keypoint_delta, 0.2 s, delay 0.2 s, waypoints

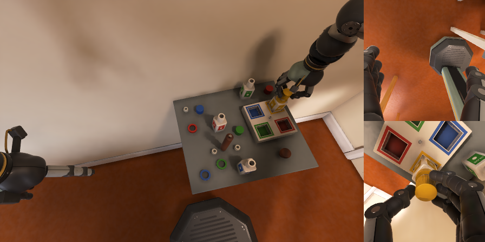R 360 562 359, -1 100 0, -80 -1 61, 29, tips 0 -21 145, 23 16 146, 0 25 147, -23 18 145. L -333 429 44, 0 100 0, 98 0 22, 126, tips 0 76 145, 23 -74 147, 0 -74 147, -23 -74 147. Base. Camera 707, -5 91 41, 100 6 0

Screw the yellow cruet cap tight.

R498502500462500495538500505t500503499i500501500m500491498r500500500 L500501500 B500500500
